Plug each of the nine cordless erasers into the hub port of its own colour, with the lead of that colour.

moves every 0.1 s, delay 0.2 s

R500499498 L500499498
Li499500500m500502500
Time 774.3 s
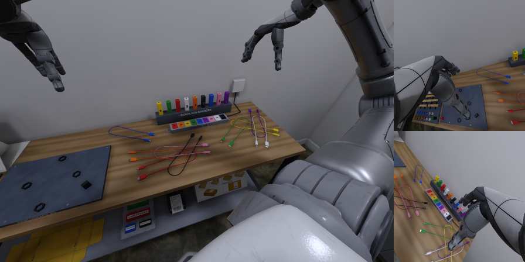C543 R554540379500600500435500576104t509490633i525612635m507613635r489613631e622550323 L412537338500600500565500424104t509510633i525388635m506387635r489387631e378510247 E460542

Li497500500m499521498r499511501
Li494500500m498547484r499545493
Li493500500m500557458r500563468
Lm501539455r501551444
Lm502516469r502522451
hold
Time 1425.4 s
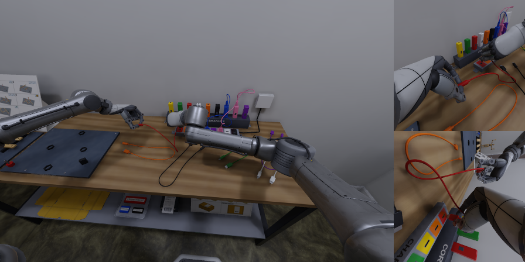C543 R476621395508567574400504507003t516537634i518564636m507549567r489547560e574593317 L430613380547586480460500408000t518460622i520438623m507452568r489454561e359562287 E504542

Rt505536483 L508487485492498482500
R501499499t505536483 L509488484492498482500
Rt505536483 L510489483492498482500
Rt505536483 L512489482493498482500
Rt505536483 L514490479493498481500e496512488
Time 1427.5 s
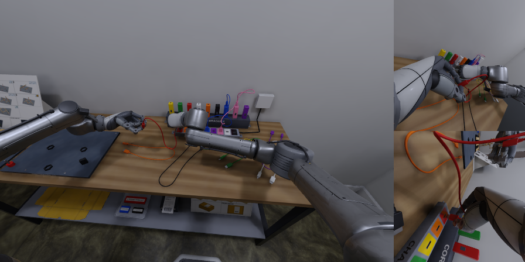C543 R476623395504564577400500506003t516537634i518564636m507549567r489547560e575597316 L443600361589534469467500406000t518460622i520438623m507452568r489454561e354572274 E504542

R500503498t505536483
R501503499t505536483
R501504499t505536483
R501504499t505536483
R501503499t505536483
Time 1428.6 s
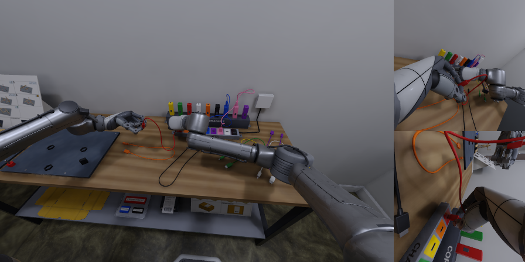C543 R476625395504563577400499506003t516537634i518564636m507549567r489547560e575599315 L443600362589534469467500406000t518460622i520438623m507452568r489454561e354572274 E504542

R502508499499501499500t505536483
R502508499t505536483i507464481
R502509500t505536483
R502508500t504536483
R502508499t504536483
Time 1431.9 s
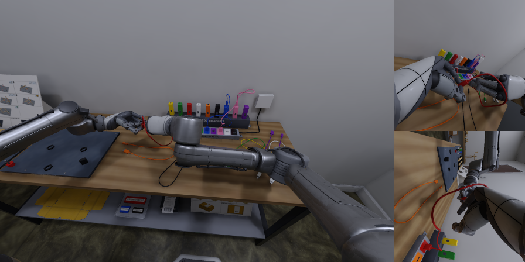C543 R459595356487559580401483497014t515529634i516572635m507547580r489543571e570601314 L443600362589534469467500406000t518460622i520438623m507452568r489454561e354572274 E504542

R476493495504494510500
R482503508503496507500 Lt503488496i500508496m500499499r500499499
R489509514 Lt500493498i500504499
R494509514 Lt500493498i501505498
R497506510 Lt499502502i499498503m500502513r500503511
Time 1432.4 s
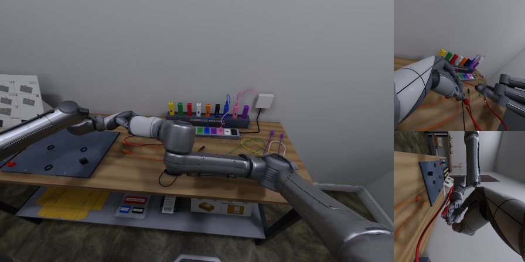C543 R447592355473552581406469488014t515529634i516572635m507547580r489543571e564606311 L444600362589534469467500406000t519455621i520443621m507451568r489453560e354572274 E504542

R499502504 Lt500499501i500501502
Li500502501
R501500499 Lt500496498i500504498m499499502r500500502
Lt500495498i500504498m500500496r500500497
R501499499 Lt500496499i500503499m500500496
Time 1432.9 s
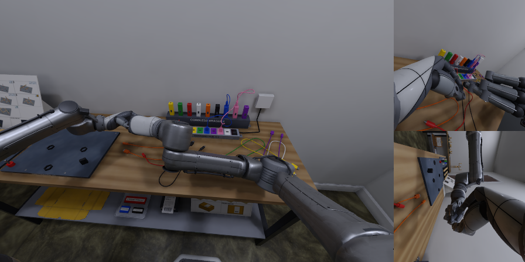C543 R446594358473552581406469488014t515529634i516572635m507547580r489543571e563607311 L444600362589534469467500406000t519456623i520442624m507453580r489456571e354572274 E504542

Lm500500497r500500497
R501499499 Lm500500497r500499498
Lr500499498
Lm500500498
hold
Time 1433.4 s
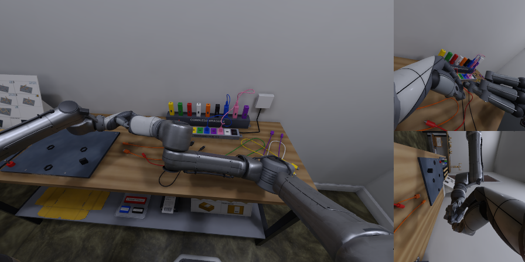C543 R446594358473552581406469488014t515529634i516572635m507547580r489543571e563607311 L444600362589534469467500406000t519455623i519443624m507453574r489456566e354572274 E504542

Lt500498499i500501499
Lt500504499i500495499m500500502r500501502
Lt498511500i499489500m500500506r500501505
Lt498513500i499488500r500501505
Li499492500m500500503
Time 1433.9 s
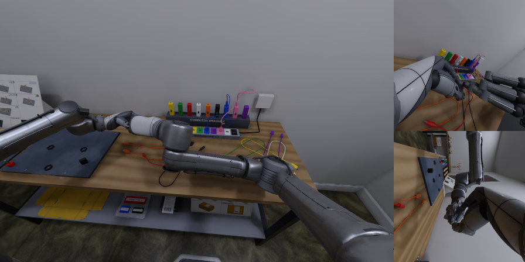C543 R446594358473552581406469488014t515529634i516572635m507547580r489543571e563607311 L444600362589534469467500406000t518457622i519440623m507453575r489456567e354572274 E504542

Lt499504500m500500501
hold
hold
R508499498500499499500 L496497500500500501500i500501500
R521498496499498496500 L487495503501501502500
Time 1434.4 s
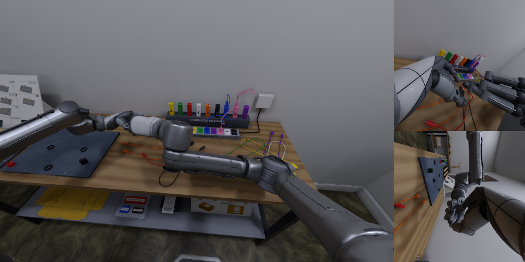C543 R446594358473552581406469488014t515529634i516572635m507547580r489543571e563607311 L444600362589534469467500406011t517468622i518429623m507453580r489457571e354572274 E504542

R536498495498496492500 L483494504503503506500
R548498493497494489500 L485496503505506512500
R555497493496493486500 L490497502506507516500
R557497492496493485500 L494499500507508517500t500499500
R552497493496494486500 L496501499508508516500
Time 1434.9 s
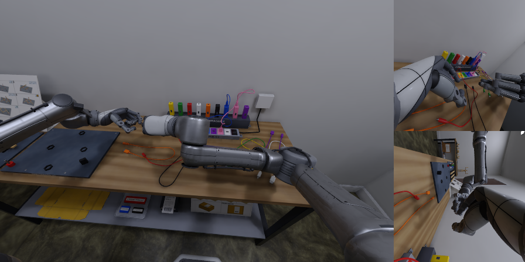C543 R464594355474558577403483481014t515529634i516572635m507547580r489543571e583594315 L436600363581548465461500408011t517469622i518430623m507453580r489457571e354568276 E504542

R544498494496495489500 L497503498509508516500
R534498495497496492500 L498504498509508516500
R525498496498497494500 L499505497509508516500
R516499497498498496500 L500506496510508516500
L500507496510508515500
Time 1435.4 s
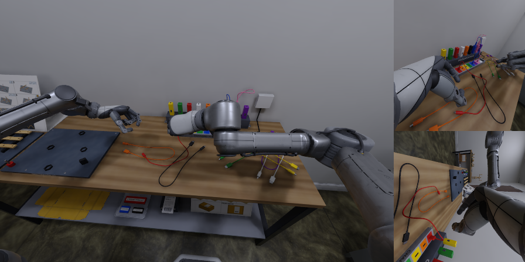C543 R484594353479566572404498473014t515529634i516572635m507547580r489543571e603576314 L433603363558573465448500415010t517468622i518430623m507453580r489457571e354562279 E504542

L501508496511508515500e502493505
L502509496511508515500e502494505
L503511495511508515500e501496503
L503513494512508514500e501500502
L503514494512508513500e500502500
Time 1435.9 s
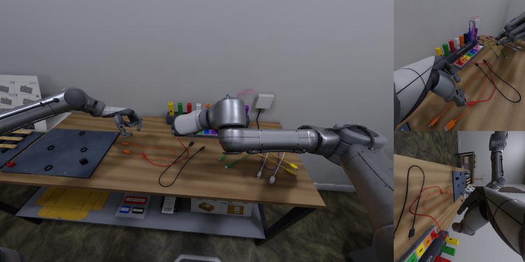C543 R486594352479567571404500473014t515529634i516572635m507547580r489543571e604574314 L432609362532591473436500423010t517468622i518430623m507453580r489457571e355558280 E504542

L503517494512508513500e500504500
L503519495513508513500
L504521495514508512500
L503523495512507510500
L502524496508505507500
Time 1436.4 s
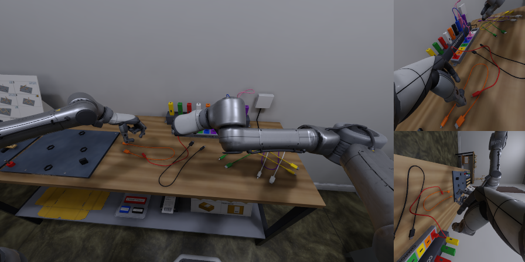C543 R486594352480567571404500473014t515529634i516572635m507547580r489543571e604574314 L432618360507599492426500433010t517468622i518430623m507453580r489457571e354560280 E504542

L502519497504503504500
hold
L501501499501500500500
hold
hold
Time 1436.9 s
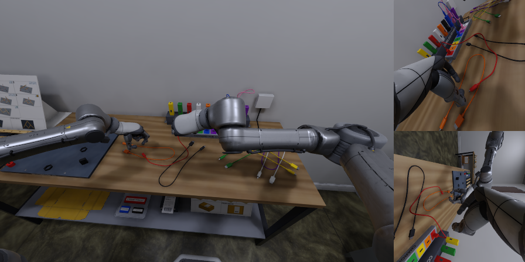C543 R486594352480567571404500473014t515529634i516572635m507547580r489543571e604574314 L433626360500600500423500437010t517468622i518430623m507453580r489457571e355564279 E504542

L497512502500501501500
L495525504
L496529503
L499523500
L501516499
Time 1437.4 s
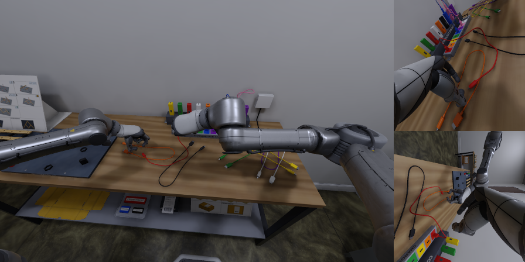C543 R486594352480567571404500473014t515529634i516572635m507547580r489543571e604574314 L431634361500600500422500437010t517468622i518430623m507453580r489457571e355569279 E504542

L501510498
L502505497
L505501494
L506499493
L506499492
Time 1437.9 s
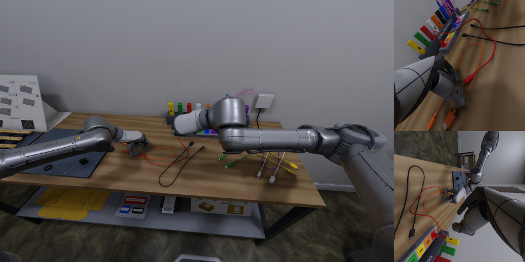C543 R486594352480567571404500473014t515529634i516572635m507547580r489543571e604574314 L432640360500600500422500437010t517468622i518430623m507453580r489457571e356572279 E504542

L506499492
L506499493
L504500495
L502501498
hold
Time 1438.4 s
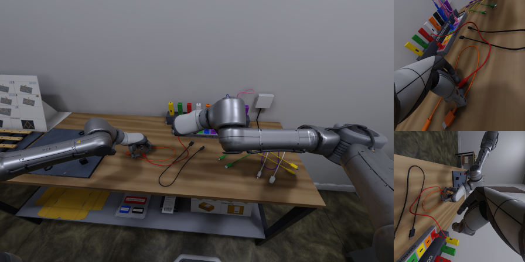C543 R486594352480567571404500473014t515529634i516572635m507547580r489543571e604574314 L434640357500600500422500437010t517468622i518430623m507453580r489457571e356573278 E504542

hold
Lt500498500i499501501
Lt501495500i500504501
hold
Lt501495500i501505500
Lt501495500i501505500
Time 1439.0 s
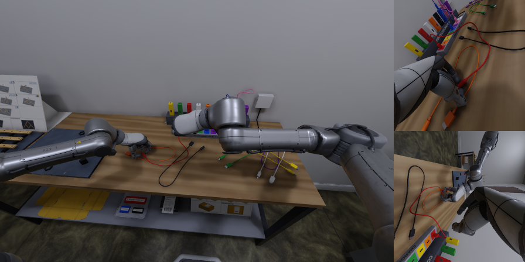C543 R486594353480567571404500473014t515529634i516572635m507547580r489543571e604574314 L434640358500600500422500437006t517465622i518433624m507453580r489457571e356573278 E504542

Lt501495500
Lt500498499i500501500
Lt500495498i500505498m500500499r500500499
Lt501491496i501509496m500500496r500500497
Lt501490496i502510496
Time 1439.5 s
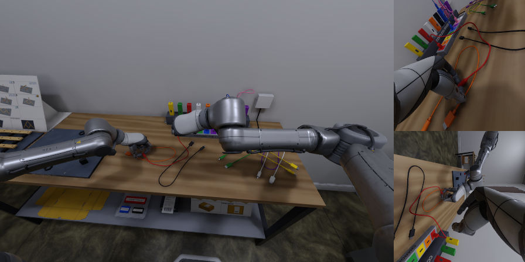C543 R485594352479567571404500473014t515529634i516572635m507547580r489543571e604574314 L434640358500600500422500437000t518461622i519436623m507453580r489457571e356573278 E504542

L501499498t501490496m500500497r500500497
L501494498t501490496m500500497r500500497
L501487499t501490497m500500497r500500497
L502477500t501490497m500500497r500500497
L504470499499500499500t501490497m500500497r500499497
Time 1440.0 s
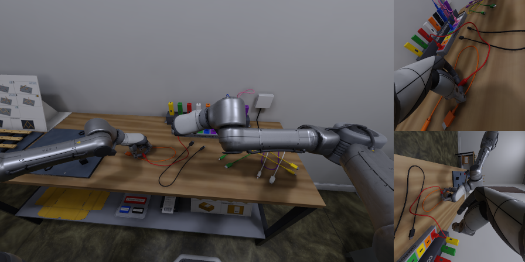C543 R486594352480567571404500473014t515529634i516572635m507547580r489543571e604574314 L434638357500600500422500437000t518460622i519437623m507453574r489457566e356572278 E504542

L505467500494498495500t501490496m500500497r500499497
L506469501489497491500
L505473502486496489500t501490496i501510495m500499497r500499498
L507477502485495487500t501490496
L508479501485495487500t501490496m500499498r500499499
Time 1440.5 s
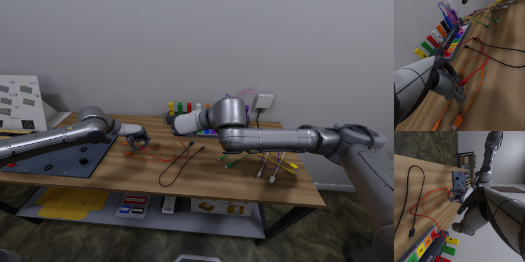C543 R486594352480567571404500473014t515529634i516572635m507547580r489543571e604574314 L436625357508599490424500435000t518459622i519437623m507453570r489456562e355564281 E504542

L508481501486495487500t501490496r500498499
L508483501486495486500t501490496
L509484501486495486500t501490496
L510486501487496486500t501490496
L511486501487496486500t501490496
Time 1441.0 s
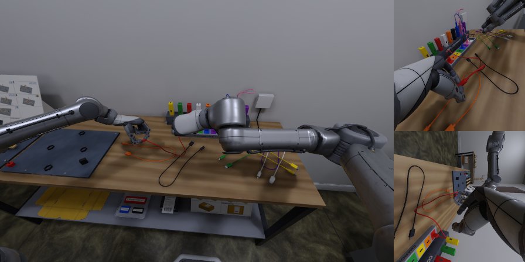C543 R486594352480567571404500473014t515529634i516572635m507547580r489543571e604574314 L441614357535587466431500428000t518459622i519437623m507452567r489453560e357564284 E504542

L511488500487495486500t501490496
L513488500487495485500t501490496e505510506
L514489500488495485500t501490496
L515489500488495485500t500490496
L517490499488495485500t500490496
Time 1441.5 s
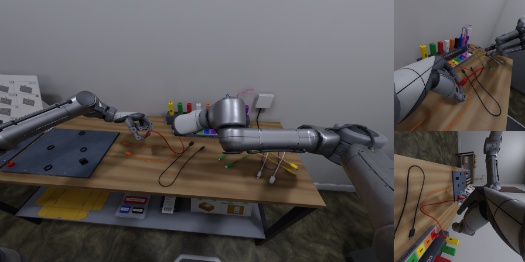C543 R486594352480567571404500473014t515529634i516572635m507547580r489543571e604574314 L448607358558566452437500423000t518459622i519437623m507452567r489453560e359569286 E504542

L518490499489495485500t500490496
L519491499490496487500t500491496
L516493499492497489500t500491496
L514495499495498492500t500490497
L511496499497498494500t500490497
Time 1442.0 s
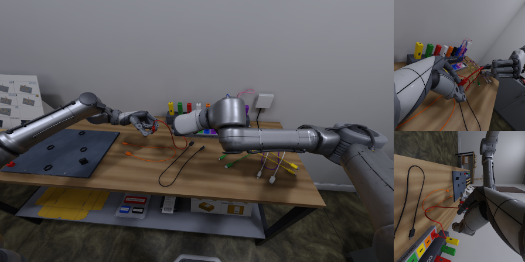C543 R486594352480567571404500473014t515529634i516572635m507547580r489543571e604574314 L457602358574542447442499418000t518460622i519437623m507452567r489453560e362577287 E504542

L507497499498499497500t500490497
Lt500490496
Lt500490496
Lt500490496
Lt500490496
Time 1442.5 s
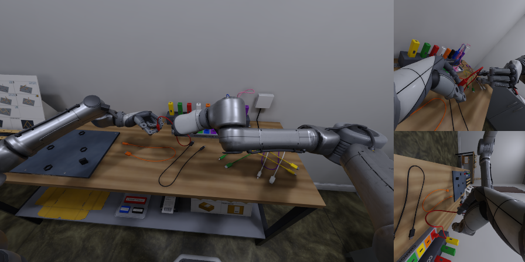C543 R486594352480567571404500473014t515529634i516572635m507547580r489543571e604574314 L460600358578534447444500417000t518460622i519437623m507452567r489453560e362579288 E504542

Lt500490496
Lt500490496
R496497495501501501500 Lt500490497
R487492487501503502500 Lt500490497
R475487478502505505500 Lt500490496
R466484473504508508500 Lt500490496
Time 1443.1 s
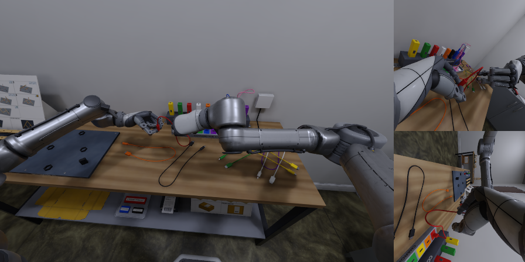C543 R484593351480567572404499474014t515529634i516572635m507547580r489543571e602576315 L460600358578535447444500417000t518460622i519437623m507452567r489453560e362579288 E504542

R463486476505511510500 Lt500490496
R467490484506513512500 Lt500490496
R474497494506514513500 Lt500490496
R481504504507514513500 Lt500490496
R486509513506512511500 Lt500490496
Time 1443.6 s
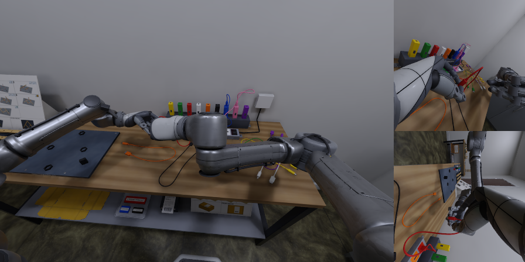C543 R468587342483559579402485490014t515529634i516572635m507547580r489543571e580593317 L460600358578534447444500417000t518460622i519437623m507452567r489453560e363579288 E504542

R490512519505509508500 Lt500490496
R494512520503506505500 Lt500490496
R497511519 Lt500490496
R499509515501500501500 Lt500490496
R500506512 Lt500490496
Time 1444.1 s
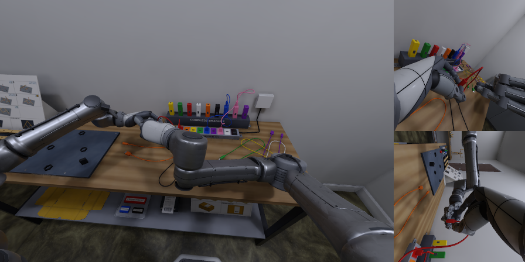C543 R462592351489551585405471505014t515529634i516572635m507547580r489543571e572606311 L460600358578535447444500417000t518460622i519437623m507452567r489453560e363579288 E504542

R500504507 Lt500490496
Lt500490496
Lt500490496
Lt500490496
Lt500490496
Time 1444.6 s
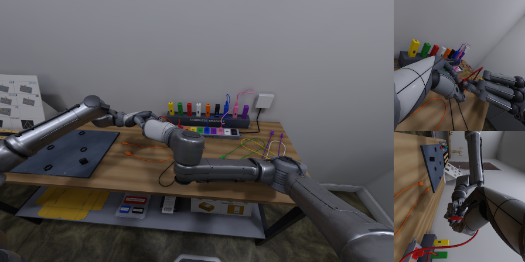C543 R461594355488550586405470504014t515529634i516572635m507547580r489543571e572606310 L460600358578535447444500417000t518460622i519437623m507452567r489453560e363579288 E504542

R501498500499500499500 Lt500490496
R500497502497500496500 Lt500490496
R499496503495500493500 Lt499490496
R498497503494500492500 Lt499490496
R498496503494500492500 Lt499490496
R498496503494500492500 Lt499490497
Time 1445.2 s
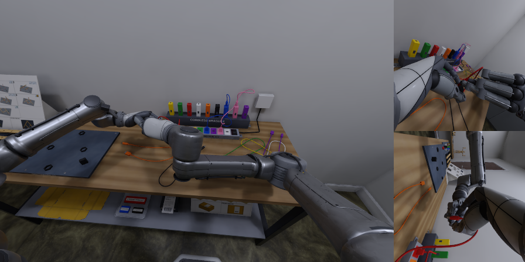C543 R461594356492555583403477506014t515529634i516572635m507547580r489543571e570600315 L460600358578535447444500417000t518460622i519437623m507452567r489453560e363579288 E504542

R499496502495500494500e496479511 Lt499490497
R500498500497500497500 Lt499490496
Lt499490496
Lt499490496
Lt499490496
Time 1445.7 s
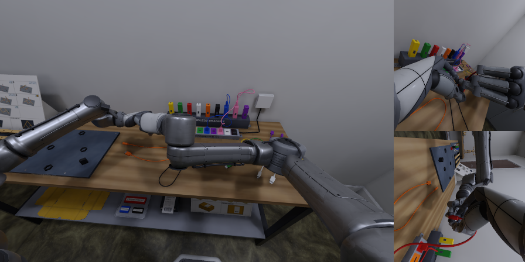C543 R460594357498562579401487507014t515529634i516572635m507547580r489543571e569592319 L460601358578535447444500417000t518460622i519437623m507452567r489453560e363579288 E504542

Rt501504500i500497500 Lt499490496
Rt501505500i500496500 Lt499490496
R501499498500499500500t501505500i500495500 Lt499490496
Rt501505500i500495500 Lt499490496
Rt501505500i501495500 Lt499490496
Rt501504500i501495500 Lt499490496
